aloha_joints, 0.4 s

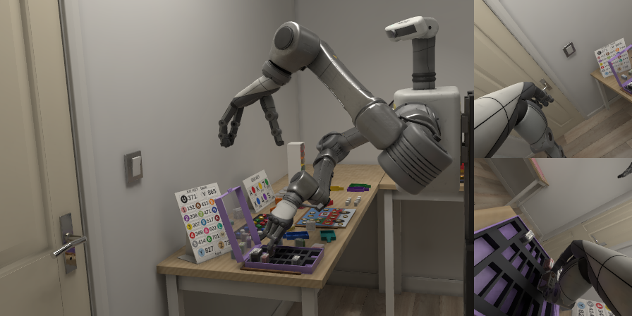R joints 58 40 -94 116 8 -34 32, 513 61 52, 41 14 -90, 3 99 17, 17, tips 15 28 134, 16 74 135, 7 48 67, -11 47 60. L joints -17 85 62 130 96 -96 32, 394 515 455, 0 0 -100, -100 0 0, 104, tips 9 10 133, 25 -112 135, 7 -113 135, -11 -113 131. Torso joints 750. Base. Camera -14 1653 609, 36 -92 -16, -93 -36 -6
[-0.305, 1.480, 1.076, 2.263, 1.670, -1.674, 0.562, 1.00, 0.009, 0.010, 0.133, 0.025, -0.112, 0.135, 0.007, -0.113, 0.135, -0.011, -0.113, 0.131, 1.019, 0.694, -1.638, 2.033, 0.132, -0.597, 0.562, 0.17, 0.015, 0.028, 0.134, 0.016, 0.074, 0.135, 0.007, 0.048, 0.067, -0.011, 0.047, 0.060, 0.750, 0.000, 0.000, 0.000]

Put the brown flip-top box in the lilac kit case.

[-0.305, 1.481, 1.075, 2.263, 1.670, -1.673, 0.562, 1.00, 0.009, 0.010, 0.133, 0.025, -0.112, 0.135, 0.007, -0.113, 0.135, -0.011, -0.113, 0.131, 1.046, 0.693, -1.658, 2.033, 0.184, -0.597, 0.565, 0.02, 0.016, 0.039, 0.132, 0.018, 0.062, 0.132, 0.007, 0.048, 0.067, -0.011, 0.047, 0.060, 0.750, 0.000, 0.000, 0.000]
